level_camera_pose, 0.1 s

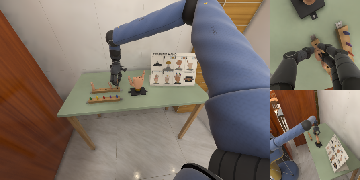R -152 479 677, -7 100 0, -39 -2 -92, 4, tips 0 -12 176, 15 17 178, -15 14 177. Base. Head -18 39. Camera 562, 0 64 77, 100 0 0
R462620419493600500461498408004t500500500i500500500m500500500 B500500500 E500500

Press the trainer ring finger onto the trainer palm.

R465608419493600499461496408000t500520490i500482492m500485494 E501500
